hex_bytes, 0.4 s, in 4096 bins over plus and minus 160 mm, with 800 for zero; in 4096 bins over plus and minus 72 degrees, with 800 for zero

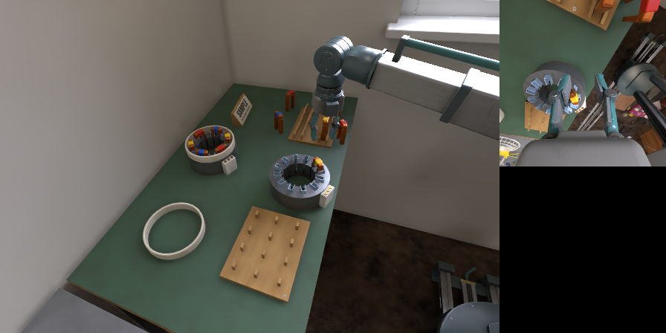R 168 500 615, 0 100 0, 100 0 4, 40. Base. Camera 620, -6 70 71, 100 9 0

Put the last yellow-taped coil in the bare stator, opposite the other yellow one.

B598E58078027F99BD94A800800800
